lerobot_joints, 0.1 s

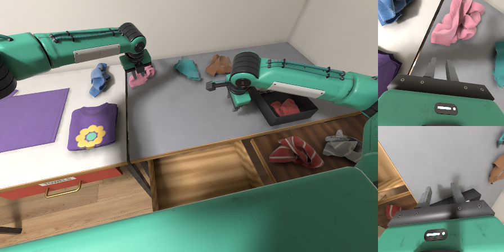R joints 72 57 -76 125 60 -96 -27, 529 -278 904, 30 -17 -94, 95 5 30, 50. L joints 97 14 -109 68 81 -70 77, 778 76 907, 36 12 -93, 32 -95 1, 26. Torso joints 587. Base. Head -12 54. Camera 127 -17 1368, 57 -12 -81, -21 -98 0
{"right_j1.pos": 71.7, "right_j2.pos": 56.6, "right_j3.pos": -76.2, "right_j4.pos": 124.7, "right_j5.pos": 60.5, "right_j6.pos": -95.9, "right_j7.pos": -26.5, "right_grip.pos": 45, "left_j1.pos": 96.7, "left_j2.pos": 13.5, "left_j3.pos": -109.1, "left_j4.pos": 68.1, "left_j5.pos": 80.6, "left_j6.pos": -69.7, "left_j7.pos": 77.2, "left_grip.pos": 23, "t1.pos": 586.8, "forward.pos": 0.0, "left.pos": 0.0, "turn_left.pos": 0.0, "pan.pos": -12.1, "tilt.pos": 53.9}

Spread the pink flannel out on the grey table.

{"right_j1.pos": 71.7, "right_j2.pos": 56.5, "right_j3.pos": -76.2, "right_j4.pos": 124.6, "right_j5.pos": 60.4, "right_j6.pos": -95.9, "right_j7.pos": -26.5, "right_grip.pos": 45, "left_j1.pos": 95.7, "left_j2.pos": 13.0, "left_j3.pos": -109.2, "left_j4.pos": 66.4, "left_j5.pos": 80.4, "left_j6.pos": -69.0, "left_j7.pos": 76.3, "left_grip.pos": 23, "t1.pos": 586.7, "forward.pos": 0.0, "left.pos": 0.0, "turn_left.pos": 0.0, "pan.pos": -12.1, "tilt.pos": 53.9}
